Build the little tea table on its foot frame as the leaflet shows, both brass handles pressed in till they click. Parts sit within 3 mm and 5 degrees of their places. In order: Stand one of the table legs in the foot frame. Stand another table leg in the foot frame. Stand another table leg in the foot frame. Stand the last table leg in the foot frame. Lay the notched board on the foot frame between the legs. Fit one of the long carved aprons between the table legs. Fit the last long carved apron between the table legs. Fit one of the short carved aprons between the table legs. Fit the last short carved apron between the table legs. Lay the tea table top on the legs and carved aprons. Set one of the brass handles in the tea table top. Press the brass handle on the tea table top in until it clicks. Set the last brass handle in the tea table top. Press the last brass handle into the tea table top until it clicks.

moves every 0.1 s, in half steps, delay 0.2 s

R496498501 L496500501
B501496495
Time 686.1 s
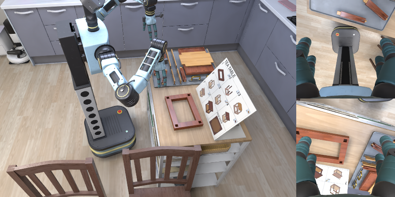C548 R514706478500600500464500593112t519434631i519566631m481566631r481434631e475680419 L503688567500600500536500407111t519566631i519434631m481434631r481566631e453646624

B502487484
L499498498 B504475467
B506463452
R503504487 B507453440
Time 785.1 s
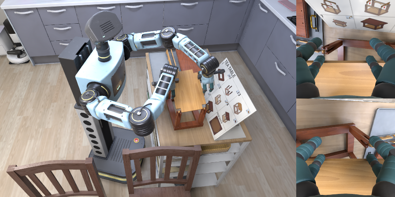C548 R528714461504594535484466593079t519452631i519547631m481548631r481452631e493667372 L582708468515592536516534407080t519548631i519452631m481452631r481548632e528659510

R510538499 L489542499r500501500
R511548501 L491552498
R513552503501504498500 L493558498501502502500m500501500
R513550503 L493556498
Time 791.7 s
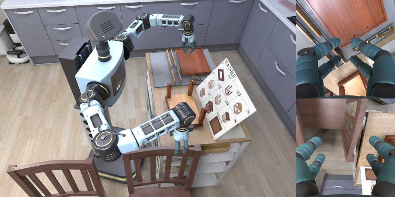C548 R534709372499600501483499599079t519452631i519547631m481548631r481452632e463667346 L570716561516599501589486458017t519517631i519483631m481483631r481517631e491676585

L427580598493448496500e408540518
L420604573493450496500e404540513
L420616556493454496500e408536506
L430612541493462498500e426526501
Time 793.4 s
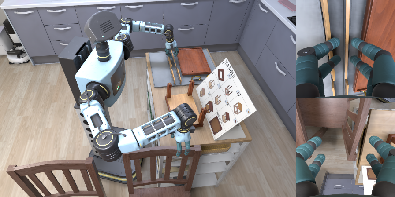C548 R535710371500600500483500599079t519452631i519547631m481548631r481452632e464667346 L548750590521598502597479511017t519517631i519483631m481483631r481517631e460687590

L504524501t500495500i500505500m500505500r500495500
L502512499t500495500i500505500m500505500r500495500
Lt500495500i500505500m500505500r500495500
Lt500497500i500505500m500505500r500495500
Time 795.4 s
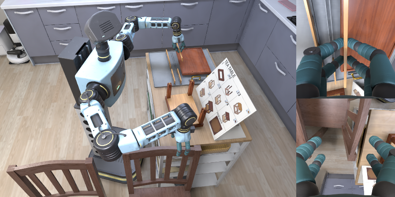C548 R536710371500600500483500599079t519452631i519547631m481548631r481452632e464667346 L558731582520598502597480511000t519508630i519492630m481492630r481508630e471684590

L561370426500498506500
L555390411500498506500
L550414394500498506500
L542446371499500504500e584446443
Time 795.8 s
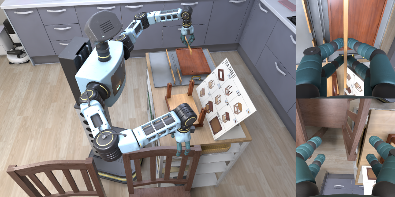C548 R536710371500600500483500599079t519452631i519547631m481548631r481452632e464667346 L570706569516599501598484512000t519508630i519492630m481492630r481508630e488676586

L536470354499500504500e573454441
L529486345499498504500
L528494340498498507500
L527498336
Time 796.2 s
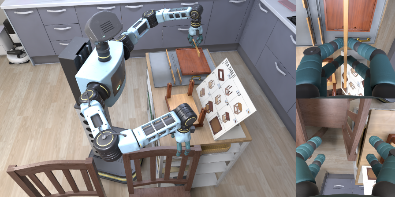C548 R536710371500600500483500599079t519452631i519547631m481548631r481452632e464667346 L578697547512599501598488513000t519508630i519492630m481492630r481508630e503667577

L529500335497498505500
L527502336497498505500
L523504337497498505500
L511510338497500505500
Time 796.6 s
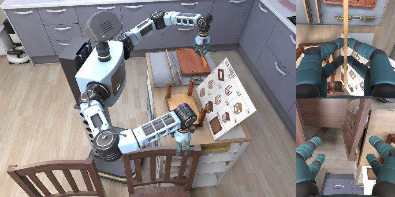C548 R536710371500600500483500599079t519452631i519547631m481548631r481452632e464667346 L583696520508600501599492514000t519508630i519492630m481492630r481508630e515662563

L497518341499500504500
L476532347499498504500e532498403
L459542354497498505500e523504415
L448550365497498505500
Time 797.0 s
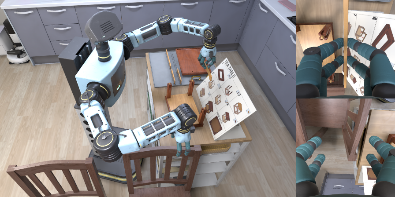C548 R536710371500600500483500599079t519452631i519547631m481548631r481452632e464667346 L585698493504600501599496515000t519508630i519492630m481492630r481508630e525660544

L445554376497498505500
L451554401
L462550427499500502500
L477540459499500502500
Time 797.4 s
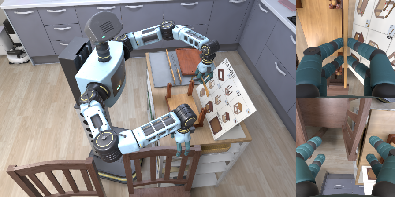C548 R535710371500600500483500599079t519452631i519547631m481548631r481452632e464667346 L577707470502600501599498516000t519508630i519492630m481492630r481508630e529660531

L489528482
hold
hold
hold
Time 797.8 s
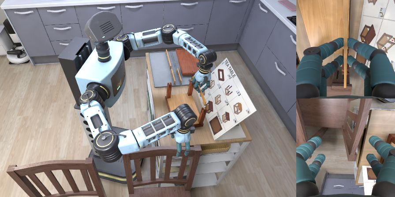C548 R535710371500600500483500599079t519452631i519547631m481548631r481452632e464667346 L574713462500600500599500516000t519508630i519492630m481492630r481508630e530663525

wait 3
L499500504
Lt500482491i500529481m500529481
hold
hold
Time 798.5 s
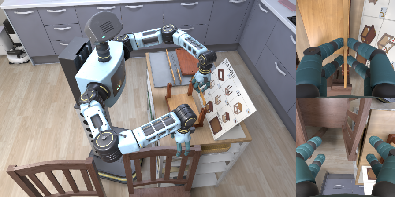C548 R535710371500600500483500599079t519452631i519547631m481548631r481452632e464667346 L574714462500600500599500516000t519508630i519492630m481492630r481508630e530664526

L499500504
L499504504499500502500
L499510504
L499516504499500502500
L499522504
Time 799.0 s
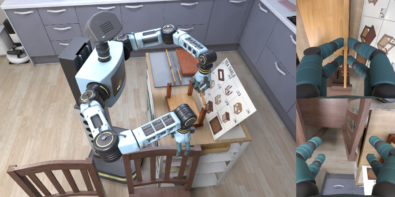C548 R535710371500600500483500599079t519452631i519547631m481548631r481452632e464667346 L574714463500600500599500516000t519508630i519492630m481492630r481508630e530664526

L497526505498500501500
L497530503
L497534503
L499538502
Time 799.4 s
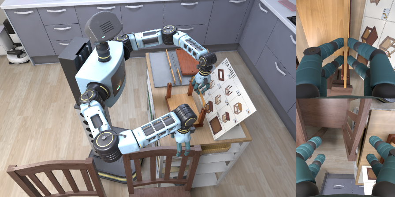C548 R535710371500600500483500599079t519452631i519547631m481548631r481452632e464667346 L574718463499600499599501516000t519508630i519492630m481492630r481508630e530666526

L499540502
L499534502
L499526502
hold
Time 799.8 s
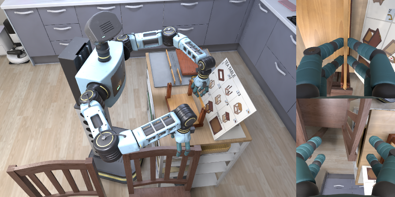C548 R535710371500600500483500599079t519452631i519547631m481548631r481452632e464667346 L574724463499600499599502516000t519508630i519492630m481492630r481508630e531668527

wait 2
Lt500486494i500523487m500523487r500478488
Lt500495498i500508496m500508496r500492496
L499498502t500501500i500499500m500499500r500501500
Lt500503500i500497500m500497500r500503500
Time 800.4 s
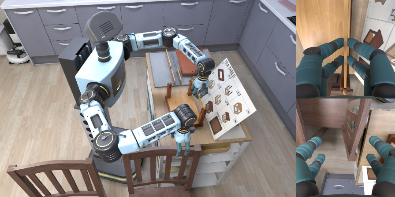C548 R535710371500600500483500599079t519452631i519547631m481548631r481452632e464667346 L574727463499600499599501516000t519508631i519492631m481492631r481508631e531670527

Lt500505500i500495500m500495500r500505500
Lt500506500i500494500m500494500r500506500
hold
hold
L496496501m500499500
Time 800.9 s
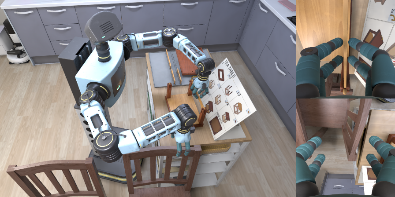C548 R535710371500600500483500599079t519452631i519547631m481548631r481452632e464667346 L574727463499600499599501516010t519513631i519487631m481487631r481513631e531670527

L497492503
L500480508
L505466519t500501500i500499500m500499500r500501500
L513448542
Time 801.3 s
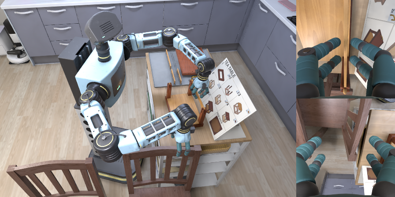C548 R535710371500600500483500599079t519452631i519547631m481548631r481452632e464667346 L574726463499600499599501516015t519516631i519484631m481484631r481516631e531669527

L522434569
L532424597500502500500
L539422618
L539424630
